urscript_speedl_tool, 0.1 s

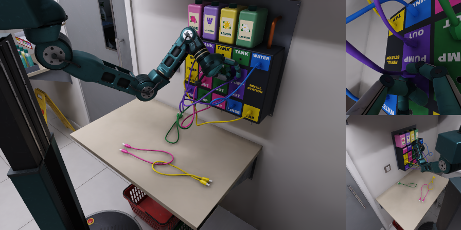R 238 429 879, 84 55 2, 20 -35 92, 23, tips 0 29 106, 13 7 149, -13 8 149. Base. Camera 1713, -1 56 83, 100 2 0

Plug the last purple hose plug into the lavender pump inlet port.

speedl(in_tool([-0.005, -0.009, -0.002, 0.00, 0.00, 0.00]), a=5)
rq_move(241)
set_thumb([0.000, 0.000, 0.000])
set_index([0.000, 0.000, 0.000])
set_middle([0.000, 0.000, 0.000])
set_base([0.000, 0.000, 0.00])
